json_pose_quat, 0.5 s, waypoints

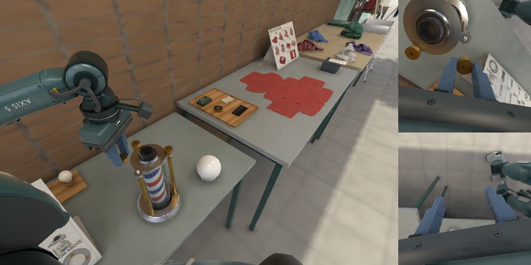R 330 -310 431, -1 0 -100, -100 9 1, 64. L 319 322 327, -1 0 -100, -98 -19 1, 25. Base. Head 22 41. Camera 107 32 672, 70 28 -66, 38 -93 0
{"right": {"position": [0.330, -0.310, 0.431], "rotation": [0.003, 0.674, -0.739, -0.001], "gripper": 0.064}, "left": {"position": [0.319, 0.322, 0.327], "rotation": [0.003, 0.770, -0.638, -0.003], "gripper": 0.025}, "base": [0.000, 0.000, 0.000], "head": [0.386, 0.721]}

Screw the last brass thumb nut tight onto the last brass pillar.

{"left": {"position": [0.327, 0.295, 0.327], "rotation": [0.004, 0.754, -0.657, -0.003], "gripper": 0.023}}
